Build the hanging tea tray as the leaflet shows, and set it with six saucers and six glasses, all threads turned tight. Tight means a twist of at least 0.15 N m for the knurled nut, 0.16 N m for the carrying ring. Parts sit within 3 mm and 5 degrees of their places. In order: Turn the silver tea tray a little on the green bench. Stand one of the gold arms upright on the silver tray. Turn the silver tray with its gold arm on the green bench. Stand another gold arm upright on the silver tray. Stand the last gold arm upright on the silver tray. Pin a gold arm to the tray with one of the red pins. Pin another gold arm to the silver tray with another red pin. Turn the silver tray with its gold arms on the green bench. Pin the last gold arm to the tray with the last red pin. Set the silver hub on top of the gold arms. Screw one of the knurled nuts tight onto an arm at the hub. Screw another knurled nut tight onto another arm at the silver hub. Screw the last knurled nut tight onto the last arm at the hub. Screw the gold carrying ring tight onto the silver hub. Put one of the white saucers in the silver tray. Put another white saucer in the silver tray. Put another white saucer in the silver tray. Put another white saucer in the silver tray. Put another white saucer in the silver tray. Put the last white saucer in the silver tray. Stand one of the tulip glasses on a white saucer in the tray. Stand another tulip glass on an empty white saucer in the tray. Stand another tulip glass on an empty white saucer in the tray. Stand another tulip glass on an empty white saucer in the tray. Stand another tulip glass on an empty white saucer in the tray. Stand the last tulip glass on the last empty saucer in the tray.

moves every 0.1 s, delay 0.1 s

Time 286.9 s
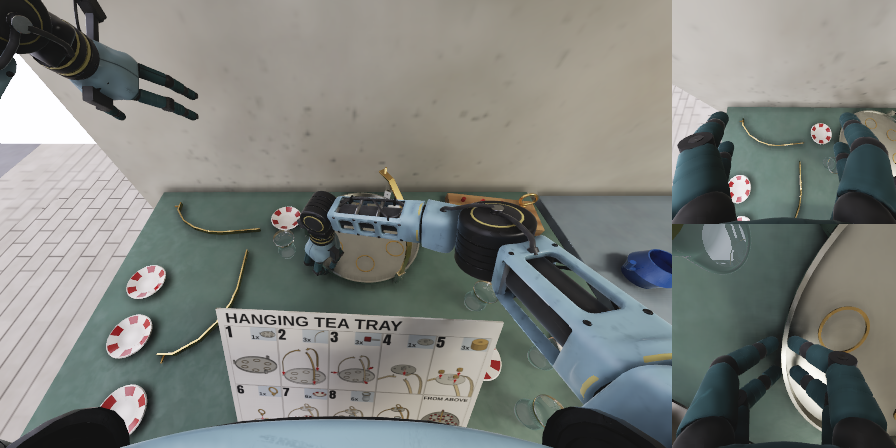C552 R494655329500600500572500570005t518489631i519510631m481513631r481491631e559576296 L419557357500577564600500501112t519566631i519434631m481434631r481566631e386556266 E500552

Rt500504500i500495500m500496500r500505500
Rt500504500i500500499m500496500r500499500
Rt500504500i500500499m500496500
Rt500503499i500491497m500494498r500508497
Rt500513493i500476488m500480489r500524488
Rt500521486i500465476m500468477r500535476
Rt500524484i500462471m500465473r500537472
Rm500466474
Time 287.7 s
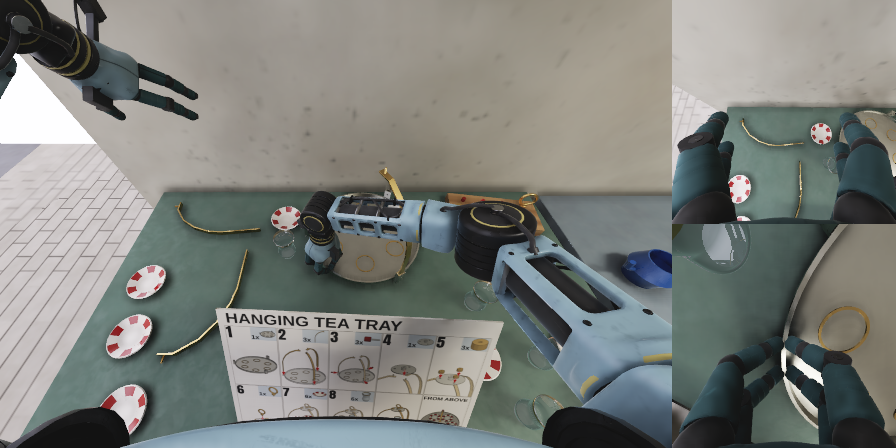C552 R494655329500600500572500570000t518494630i519507631m481508630r481494631e559576295 L419557357500577564600500501112t519566631i519434631m481434631r481566631e386556266 E500552

Ri500463472m500466475
hold
Rt500522486
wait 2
R502499498500499500500
R503499496500498500500
R506499493500496500500
R508499490500494500500
R511499487500491500500
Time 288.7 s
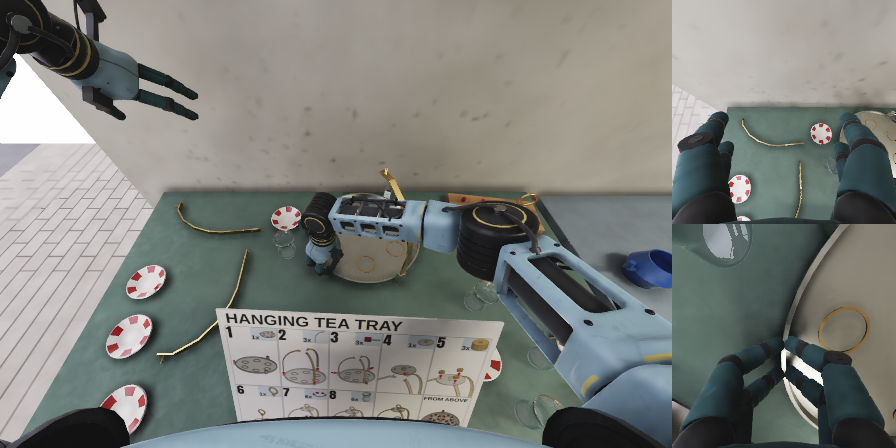C552 R495655328500600500570500571000t518494630i519507631m481507630r481494631e560576295 L419557357500577564600500501112t519566631i519434631m481434631r481566631e386556266 E500552

R514499484500489500500
R517499482500487500500
R520499480500486500500
R523499478500484500500
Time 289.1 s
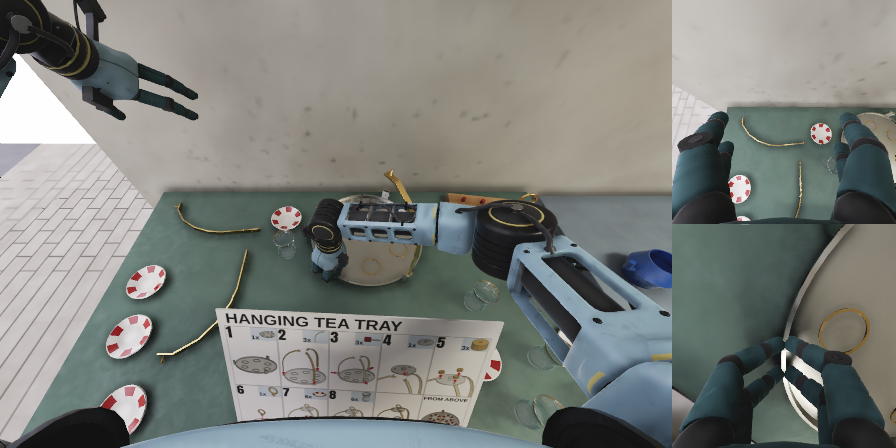C552 R499655323500600500561500579000t518494629i519507631m481507630r481494631e565575296 L419557357500577564600500501112t519566631i519434631m481434631r481566631e386556266 E500552

R525499476500482500500i500463472r500537471
R527499476500481500500
R528499477499481500500
R529499478499481500500e529492495
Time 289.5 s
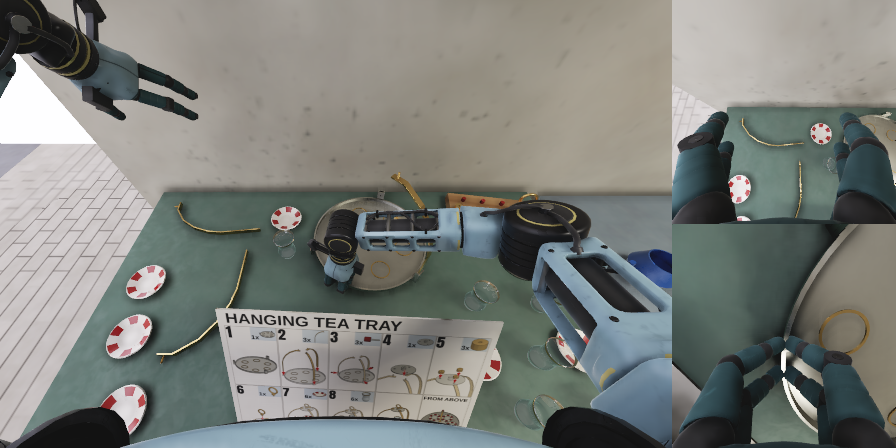C552 R507655316500600501546499589000t518494629i519507631m481506630r481493631e575574295 L419557357500577564600500501112t519566631i519434631m481434631r481566631e386556266 E500552

R529499479499481500500e529491494
R531499480500481500500e527490494
R531499482500481500500
R532499483499482500500
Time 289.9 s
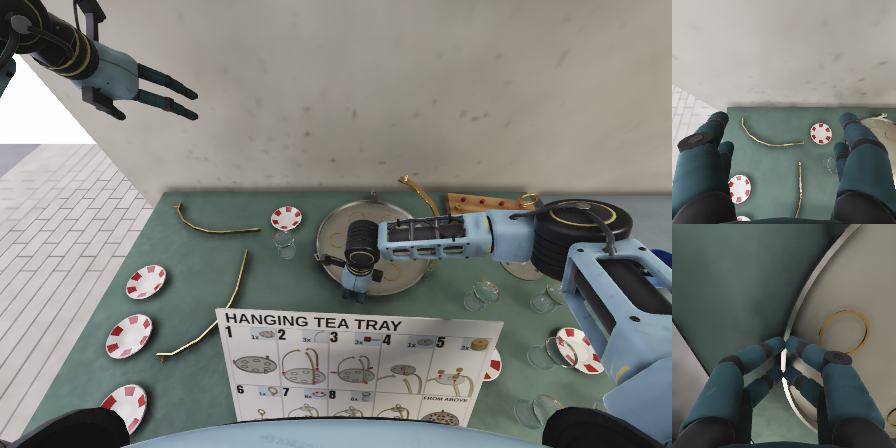C552 R516655310500600501527500596000t518494629i519508631m481506630r481493631e584572293 L419557357500577564600500501112t519566631i519434631m481434631r481566631e386556266 E500552

R533499484499482500500
R533499486499482500500t500521487m500468476r500538470
R533499487500482500500
R534499488500482500500
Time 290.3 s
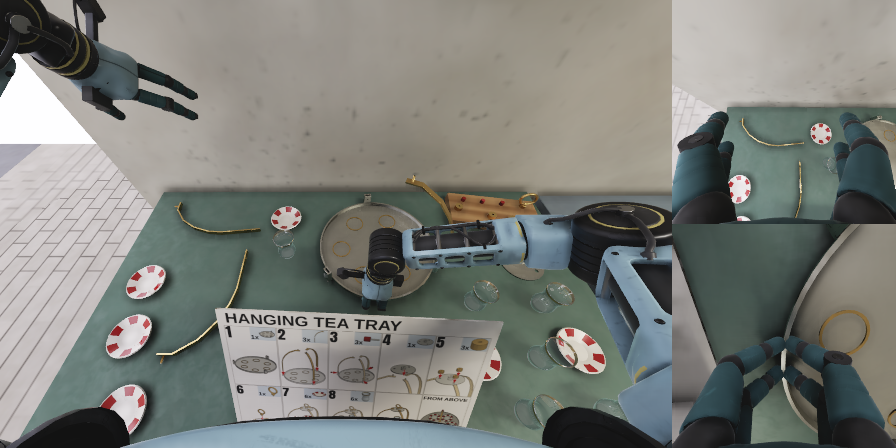C552 R527655305500600500508500600000t518494629i519507631m481506630r481493631e594569289 L419557357500577564600500501112t519566631i519434631m481434631r481566631e386556266 E500552

R535499489500482500500
R535499491500482500500
R535499492500483500500
R535499494500483500500e523487483
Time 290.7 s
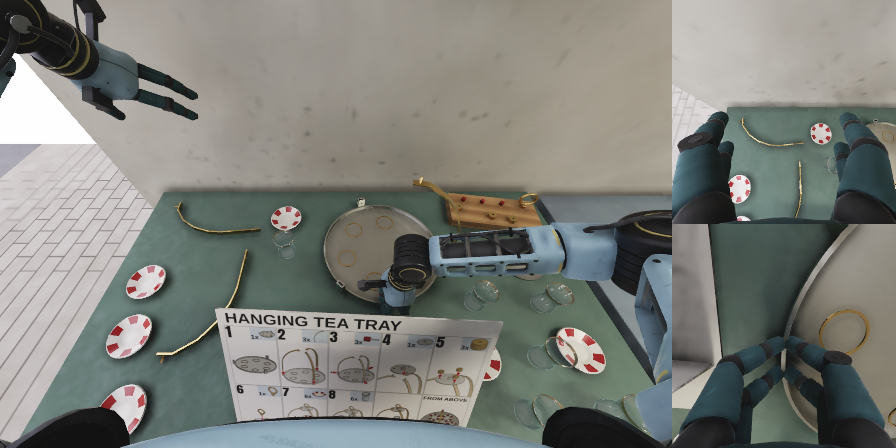C552 R538655302500600500489500599000t518494629i519507631m481506630r481493631e603567284 L419557357500577564600500501112t519566631i519434631m481434631r481566631e386556266 E500552

R535499495500483499500e523487482
R535499496500482499500
R535499497499482500500
R534499498499483500500
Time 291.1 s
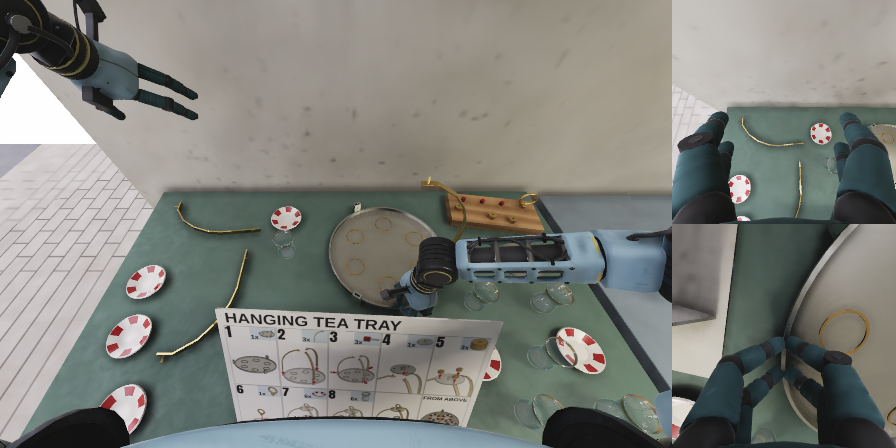C552 R549655301500600500471500596000t518494629i519507631m481506630r481493631e611563278 L419557357500577564600500501112t519566631i519434631m481434631r481566631e386556266 E500552

R532499499500485500500
R528499499500486499500
R524499500500488500500
R520499500500490500500
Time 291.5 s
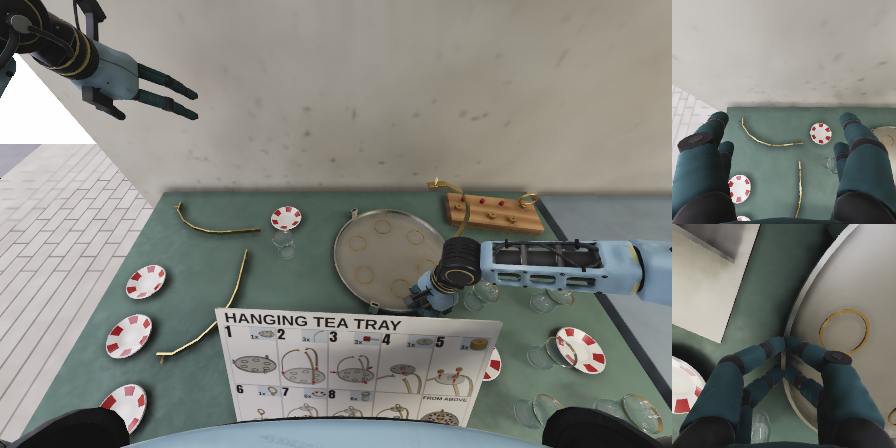C552 R559655301500600500455500590000t518494629i519507631m481506630r481493631e617561271 L419557357500577564600500501112t519566631i519434631m481434631r481566631e385556266 E500552

R517499500500492500500r500538469
R513499500500493500500
R509499499
R505499499
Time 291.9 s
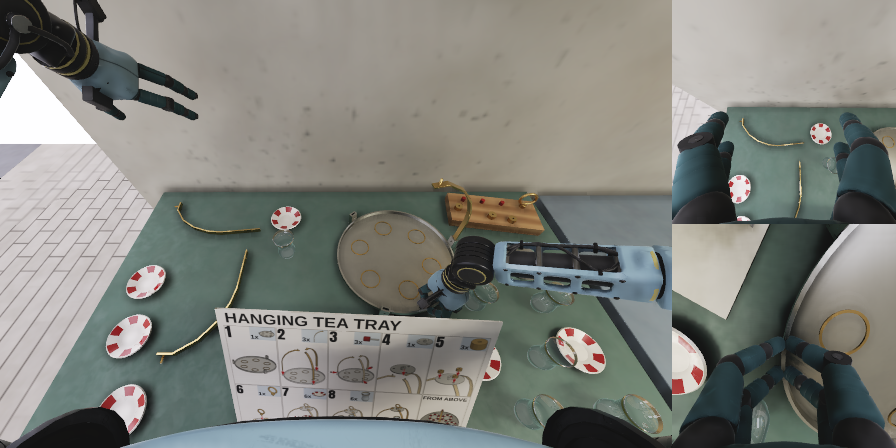C552 R564655301500600500449500586000t518494629i519507631m481506630r481493631e620560267 L419557357499577564600500501112t519566631i519434631m481434631r481566631e385556266 E500552

R503499499500498499500
hold
hold
R500499499500499500500
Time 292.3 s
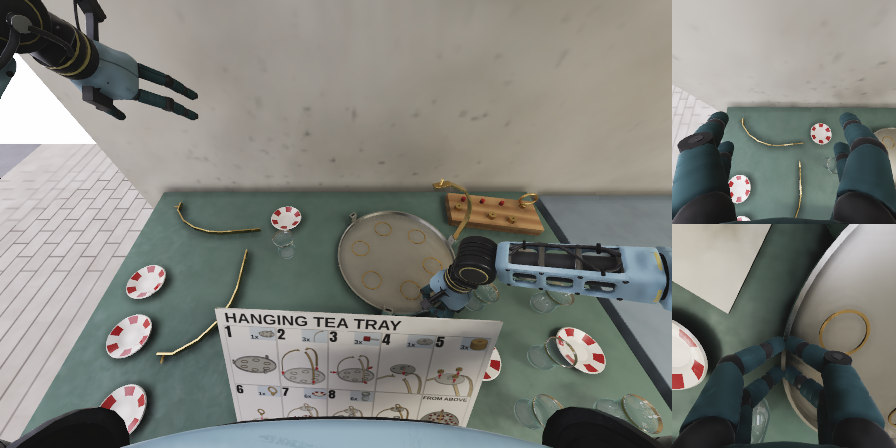C552 R565655302500600500447500585000t518494629i519507631m481506630r481493631e620560266 L419557357499577564600500501112t519566631i519434631m481434631r481566631e386556266 E500552

hold
Rt500520488
hold
R499499499
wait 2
Rt500516492i500470481m500475484r500532478
Rt500505498i500489495m500491496r500512495
Rt500499500i500501500m500501500r500499500
Rt500497500i500503500m500503500r500497500
Rt500495500i500505500m500505500r500495500
Rt500490500i500510499m500510500r500490499
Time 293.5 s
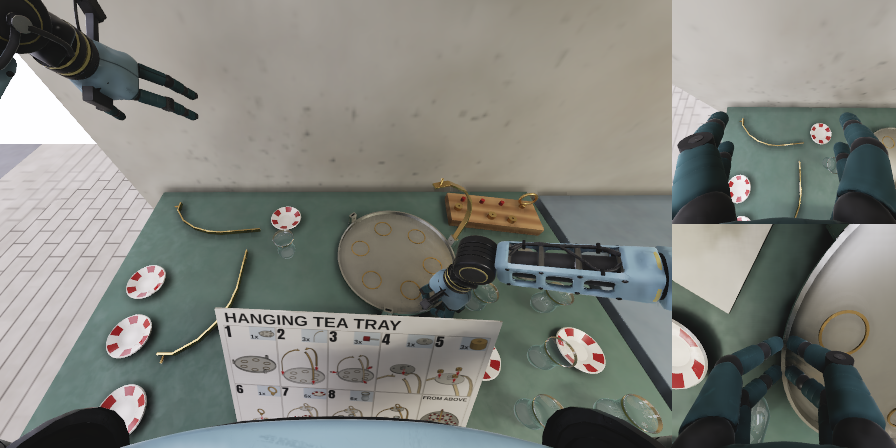C552 R565655302500600500446500584002t519491630i519510632m481509630r481490632e620560267 L419557357499577564600500501112t519566631i519434631m481434631r481566631e385556267 E500552

R500499499r500490499
Rt500494501i500505500m500506501r500494500
Rr500498500
hold
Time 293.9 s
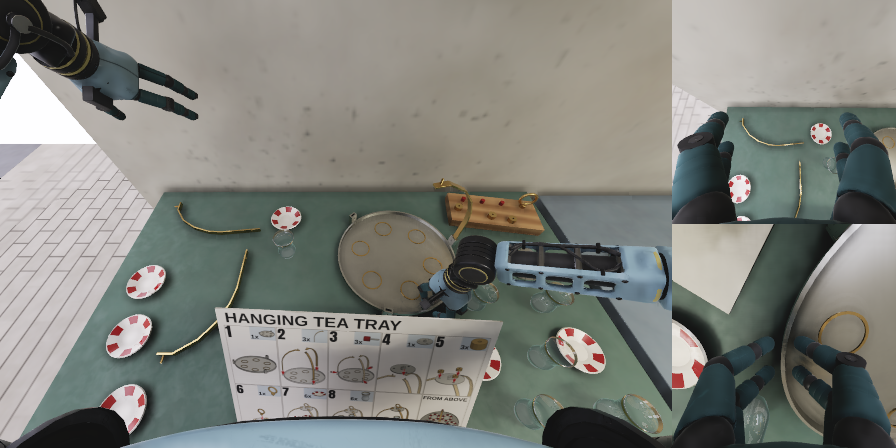C552 R565655302500600500446500584020t519482631i519518631m481518631r481481631e620560267 L419557357499577564600500501112t519566631i519434631m481434631r481566631e386556267 E500552

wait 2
R500496499 L507501498500502497500t500488500i500512500m500512500r500488500
R500492499 L515502498501506493500
R501486500 L529504497501510485500t500489500i500511500m500511500r500489500
R501479500 L542505495501515477500t500489499i500510499m500510499r500490499
R501472500 L554505492501518468500t500489500i500511500m500511500r500489500
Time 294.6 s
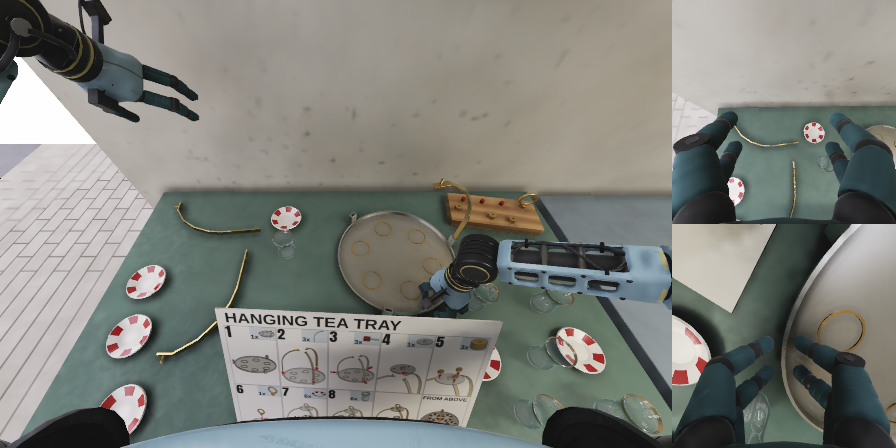C552 R565653302500600500446500584020t519482631i519518631m481518631r481481631e621559266 L423558357508576564600494496093t519554631i519445631m481445631r481555631e385557266 E500552

R501467500e505488492 L562503490501520462500t500489500i500511500m500511500r500489500
R501461501500501500500e505487491 L563498487500518457500t500488500i500512500m500512500r500488500
R501455504501504500500e506484490 L560493485499516454500t500488500i500511500m500511500r500488500
R502447508502507500500 L553487484497511452500t500488500i500511500m500511500r500489500
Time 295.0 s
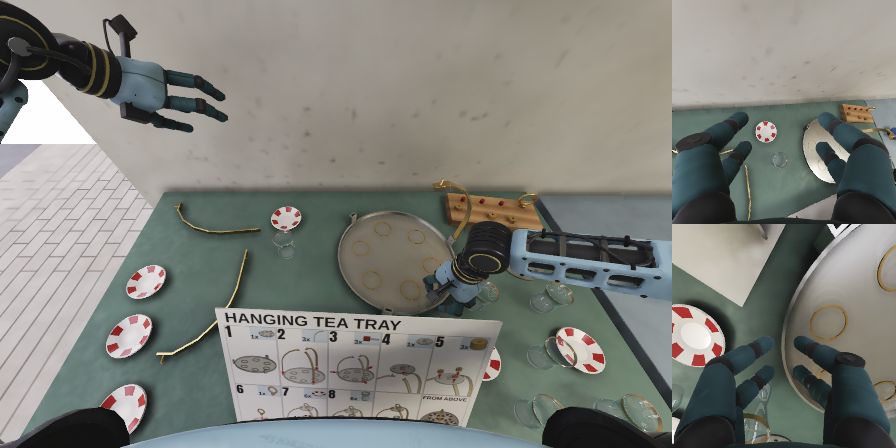C552 R565643302500600500446500584019t519482631i519518631m481518631r481481631e623556263 L443559354547565559588458476069t519541631i519456631m481456631r481544631e385562264 E500552

R503439513503511500500 L544483485495508451500t500488500i500512500m500512500r500488500
R504432518504516500500 L534480488492504450500t500488500i500512500m500512500r500488500
R506427523505520501500 L525479492490500451500t500489500i500512500m500512500r500488500
R507425528507524502500 L516481497487496452500t500495500i500511500m500511500r500489500
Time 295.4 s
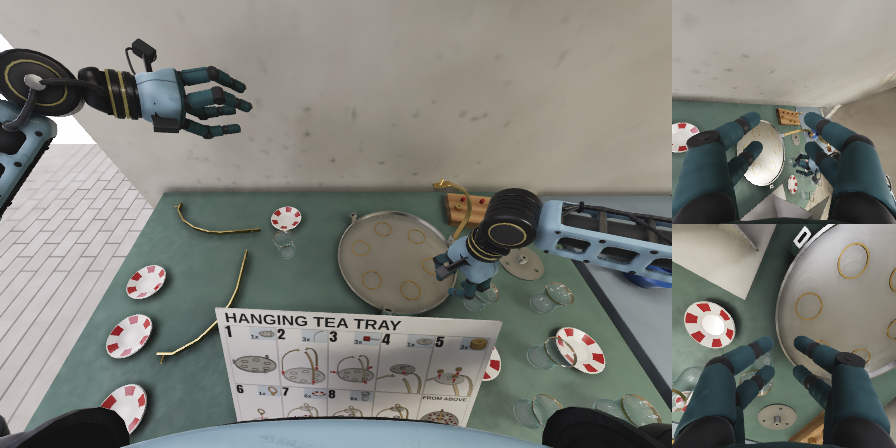C552 R566624306500600504456497590019t519482631i519518631m481518631r481482631e625551258 L460554350580533550551419472041t519527631i519469631m481469631r481530631e385571261 E500552

R508425531508527502500 L508483501485493453500t500496500i500506500m500506500r500494500
R509426534509530503500 L499488505482489454500i500502499m500502499r500498499
R509427536510533504500e495479507 L492493509480487456500t500493498i500508497m500508497r500492497
R510428538511535506500 L485501513477484459500t500499500i500501500m500501500r500499500
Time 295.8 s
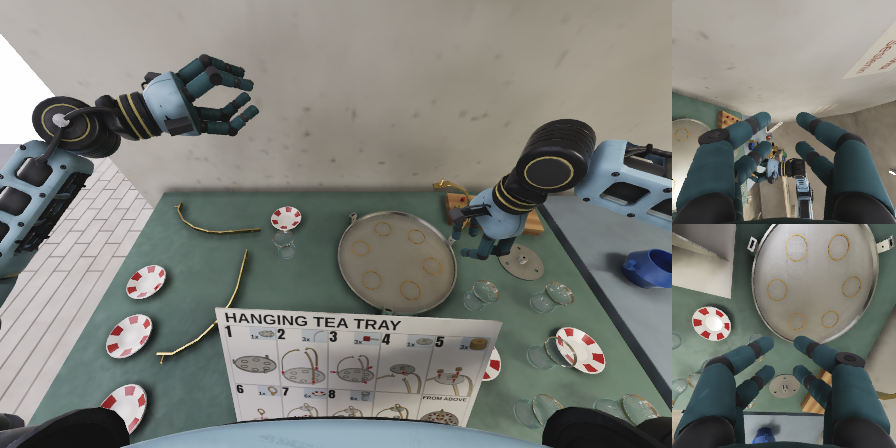C552 R569600316500599512483488598019t519482631i519518631m481518631r481482631e625546257 L464548350584497554504401488025t519520631i519479631m481479631r481521631e386579257 E500552

R511430540512538508500 L481509516475482461500t500496499i500507499m500507499r500493499
R512434541513540510500 L479518517473480464500t500503501i500499501m500499501r500501501
R514439542514542512500 L477527516471479467500
R515446542515543514500 L473537515469478470500
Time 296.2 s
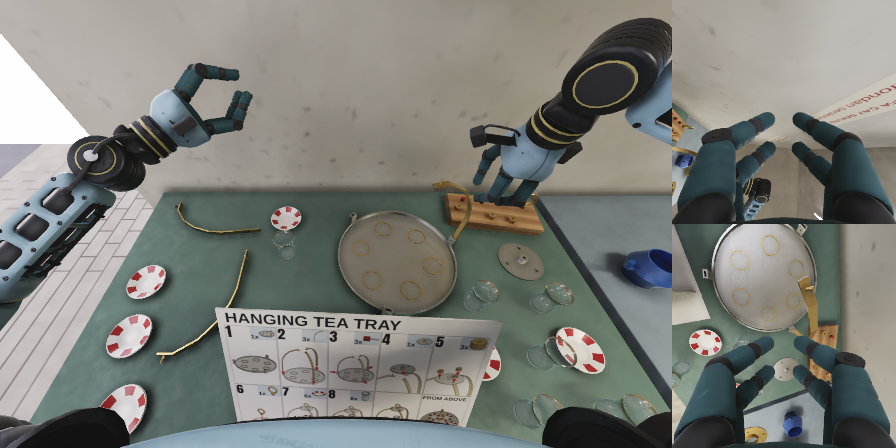C552 R572578329499597524524477594019t519482631i519518631m481518631r481482631e623540260 L458549355567480572461409511017t519516631i519483630m481483630r481516630e384580251 E500552

R515453541516544516500e493487507 L469547512466477473500t500501500
R515462539516544518500e495491505 L468557508463476476500
R515469537516543520500e496492503 L470564503461476480500
R516478535516542522500 L474570495460477483500
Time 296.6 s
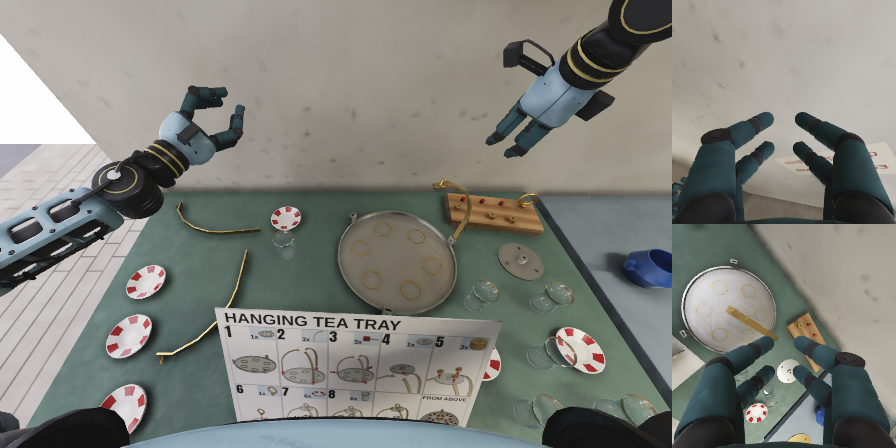C552 R576562343499592540568472567019t519482631i519518631m481518631r481482631e621536263 L449563360542491590429434526021t519519631i519482631m481482631r481518631e379567250 E500552

R516485532517540523500 L478573488459478486500
R515494527516536522500 L482574480459480488500
R514500522514531520500 L486572473459482491500
R511504515511524517500 L489570466459484493500
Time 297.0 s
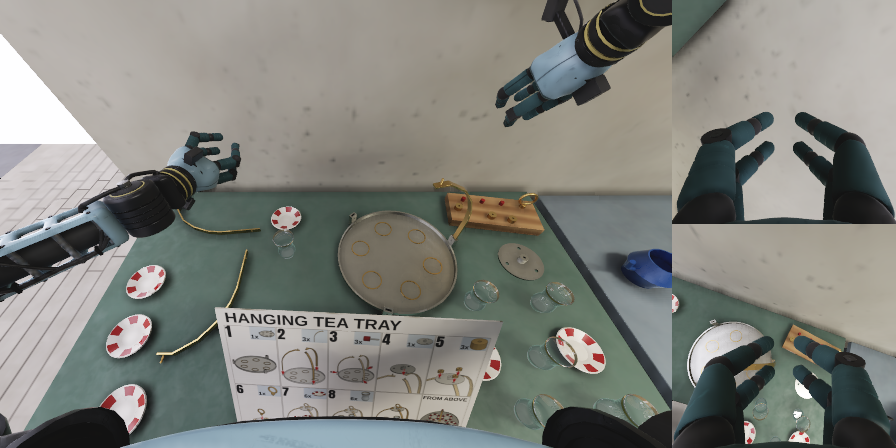C552 R581556354498583555595485526019t519482631i519518631m481518631r481482631e621535262 L441586358519526594412462529021t519519631i519481631m481481631r481518631e379564249 E500552

R508505510508517512500 L492567460459485494500
R504504505505510507500 L494563454459487496500
L496559449459488497500
L497554444458490499500
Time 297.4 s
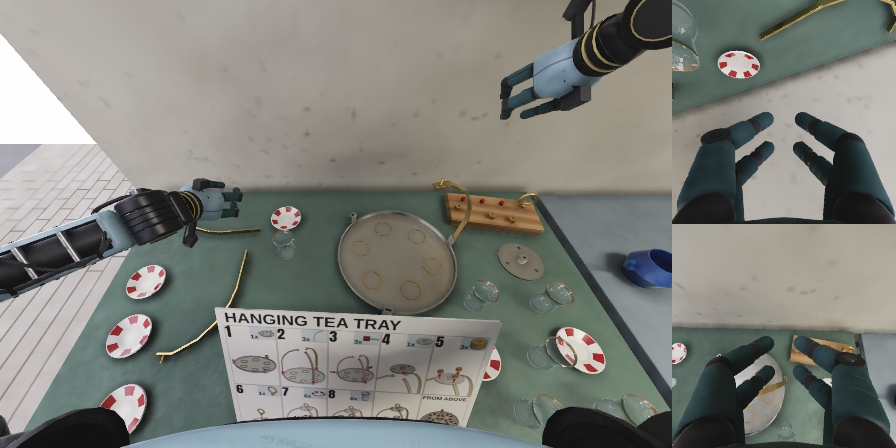C552 R584557359499577563600499503019t519482631i519518631m481518631r481482631e622538261 L437610346507564576405482525021t519519631i519481631m481481631r481518631e379565250 E500552

R500500499501501501500 L498549440458492500500
L499543437458494501500
L500538436460495501500
L501535441464497501500
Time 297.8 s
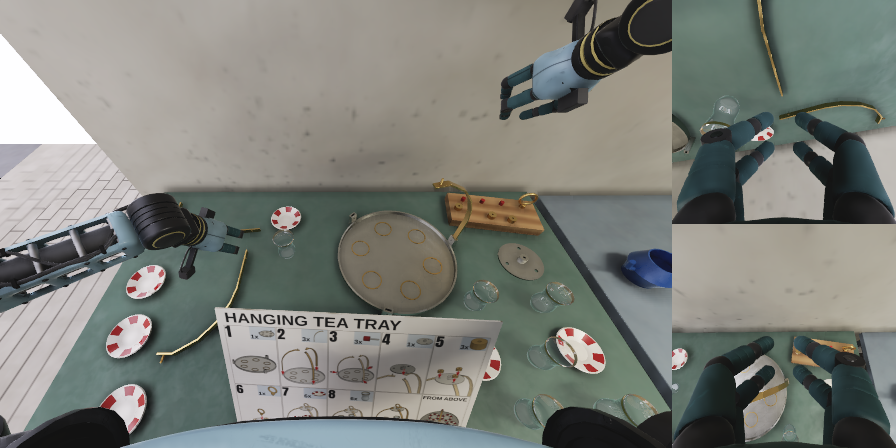C552 R584558359499577564600500501019t519482631i519518631m481518631r481482631e622538261 L436627327502591540402493520021t519519631i519481631m481481631r481518631e380566252 E500552

L501533450470498501500
L501531465478499501500
L501528478486499500500
L501522488e504505506
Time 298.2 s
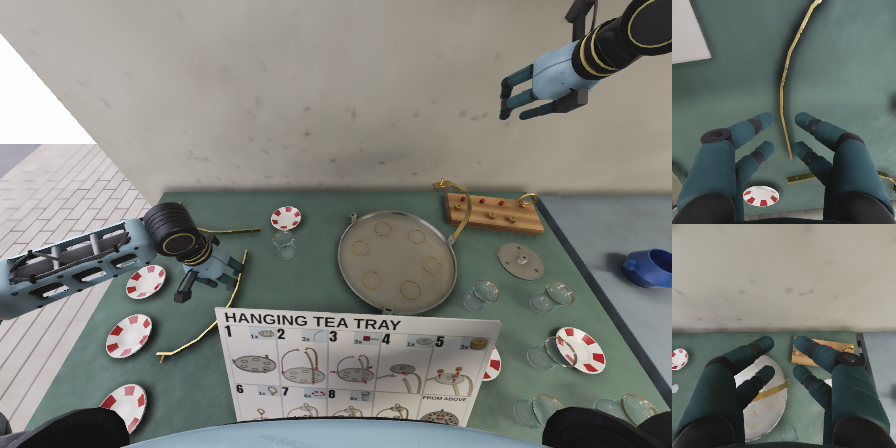C552 R584558359499577564600500501019t519482631i519518631m481518631r481482631e622538261 L436639309500600506402499518021t519519631i519481631m481481631r481518631e381570253 E500552

L500516494e503503504
L500509498
hold
hold
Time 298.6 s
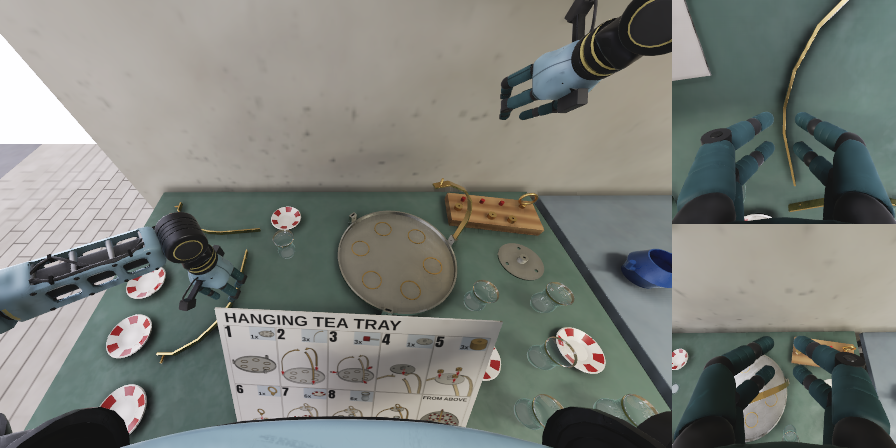C552 R584558359499577564600500501019t519482631i519518631m481518631r481482631e622538261 L436645306500600500402500517021t519519631i519481631m481481631r481518631e382571254 E500552

hold
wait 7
L501499500
hold
hold
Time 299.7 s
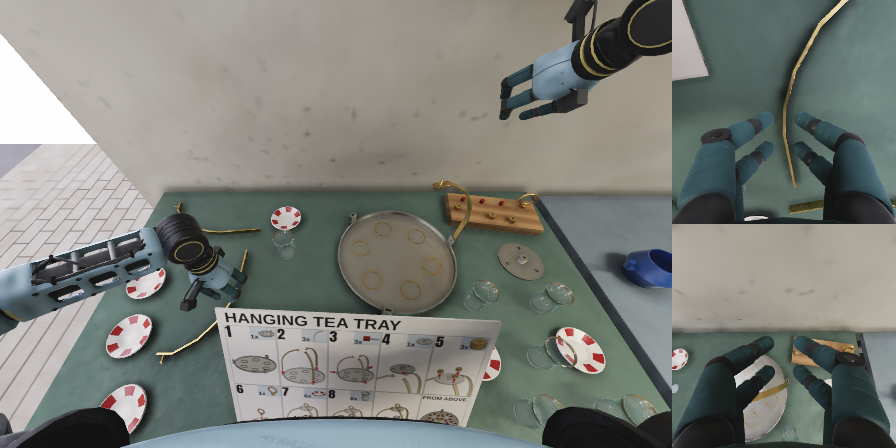C552 R584558359499577564600500501019t519482631i519518631m481518631r481482631e622538261 L436646306500600500402500517021t519519631i519481631m481481631r481518631e382571255 E500552

hold
L500502500
L500505500
L500509500500501501500
L500513500
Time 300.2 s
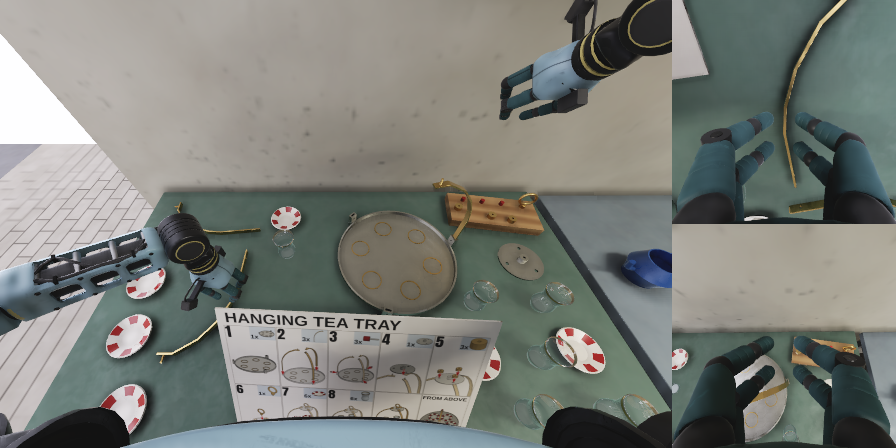C552 R584558359499577564600500501019t519482631i519518631m481518631r481482631e622538261 L436646306500600500402500517021t519519631i519481631m481481631r481518631e383572255 E500552

L500516501
L500518501
L500516500
L499514499
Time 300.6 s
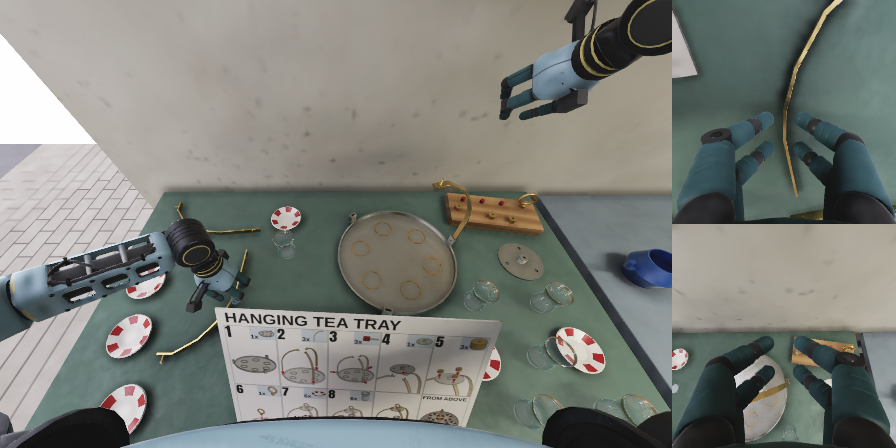C552 R584558359499577564600500501019t519482631i519518631m481518631r481482631e622538261 L436651307500600500402500518021t519519631i519481631m481481631r481518631e384574256 E500552

L500510499
L500507499
hold
hold
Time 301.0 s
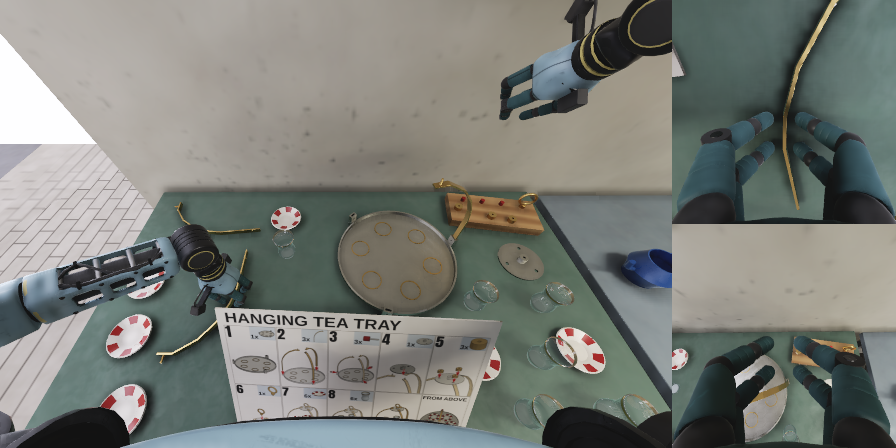C552 R584558359499577564600500501019t519482631i519518631m481518631r481482631e622538261 L436655307500600499402500518021t519519631i519481631m481481631r481518631e384575256 E500552

hold
hold
Lt500495500i500504500m500504500r500496500
hold
Lt500495500i500504500m500504500r500496500
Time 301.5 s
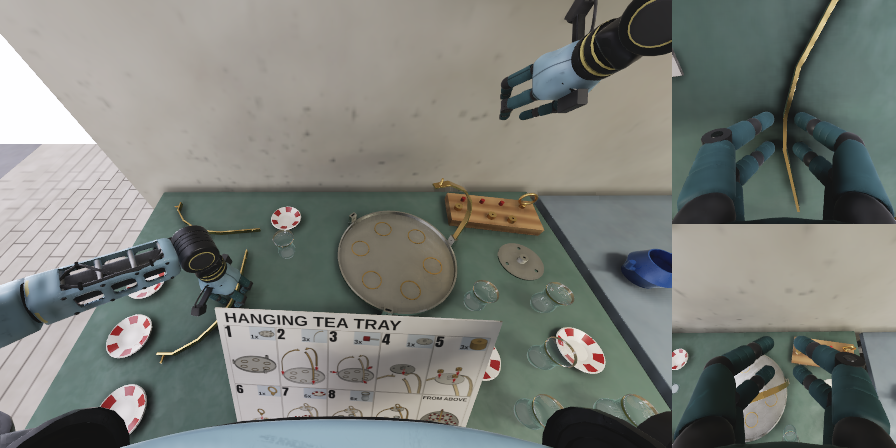C552 R584558359499577564600500501019t519482631i519518631m481518631r481482631e622538261 L436655307499600500402500518018t519517631i519483631m481483631r481517631e384576256 E500552

Lt500495500i500504500m500504500r500496500
Lt500495500i500504500m500504500r500496500
Lt500495500i500504500m500504500r500496500
Lt500495500i500504500m500504500r500496500
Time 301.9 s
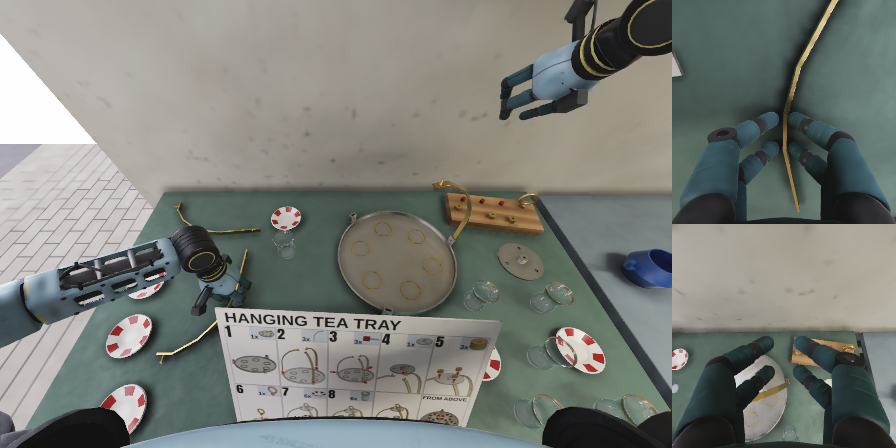C552 R584558359499577564600500501019t519482631i519518631m481518631r481482631e622538261 L436655307500600500402500518007t519511631i519487631m481487631r481512631e384576256 E500552

Lt500499500i500504500m500504500r500496500
Lt500501500i500504500m500504500r500496500
Li500504500m500499500r500496500
Li500499500m500499500r500498500
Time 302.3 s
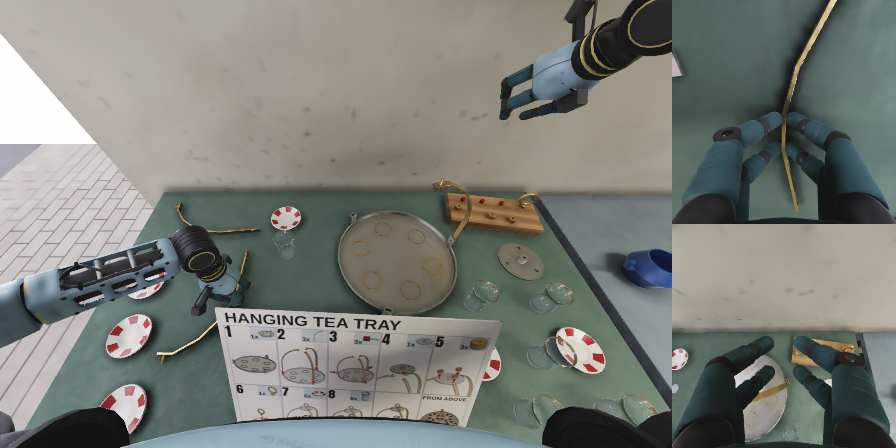C552 R584558359499577564600500501019t519482631i519518631m481518631r481482631e622538261 L436655307500600500402500518003t519510631i519491631m481490631r481509631e384576256 E500552

Lt500489495i500514493m500514493r500486493
Lt500480489i500527483m500529483r500473483
Lt500474484i500536472m500537473r500464472
Lt500476485i500535473m500535474r500466473
Lt500477486i500535474r500466474
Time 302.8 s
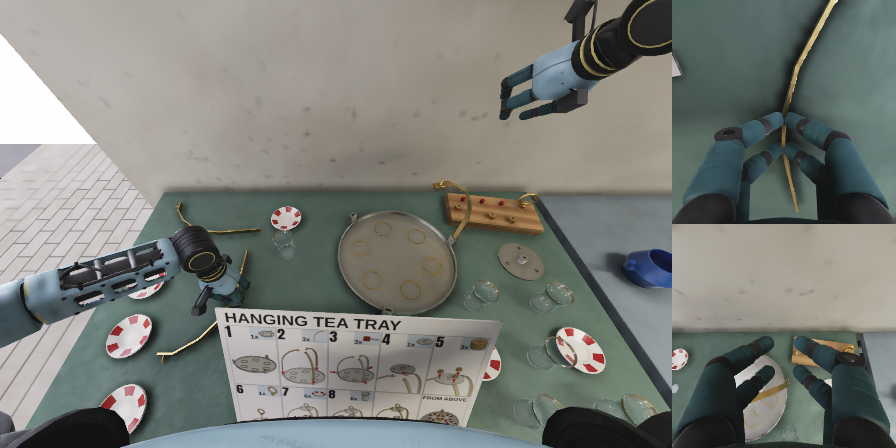C552 R584558359499577564600500501019t519482631i519518631m481518631r481482631e622538260 L436656307500600500402500518000t519507630i519493630m481493630r481506630e385576256 E500552

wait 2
L500496499
L500492499
L499485499
L499479499
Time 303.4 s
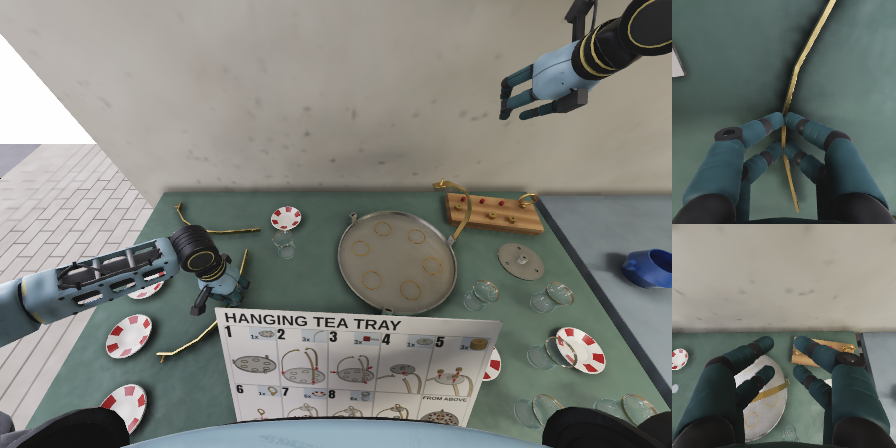C552 R584558359499577564600500501019t519482631i519518631m481518631r481482631e622538260 L436654307500600500402500518000t519506630i519493630m481493630r481506630e384575256 E500552

L499473499
R500499499 L500467499500500500500
L500464499
L500463500
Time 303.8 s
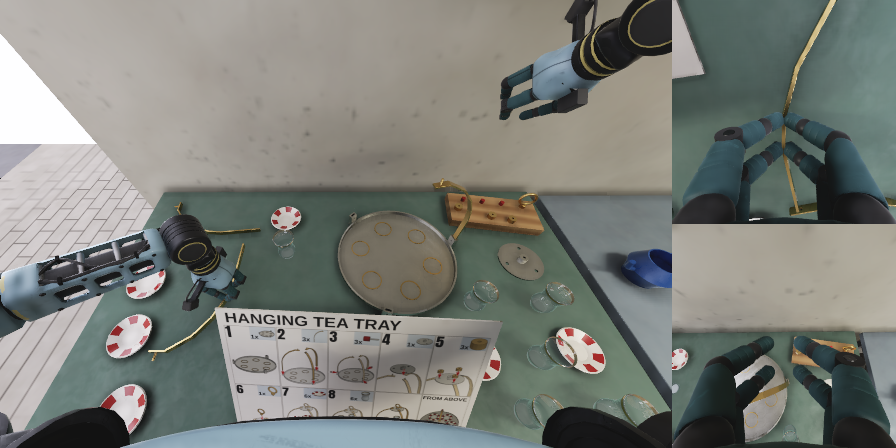C552 R584558359499577564600500501019t519482631i519518631m481518631r481482631e622538261 L436646307500600500402500518000t519506630i519493630m481493630r481506630e383572255 E500552

L500463500
L502463501499499499500
L508462506498496496500
L516461512496492491500
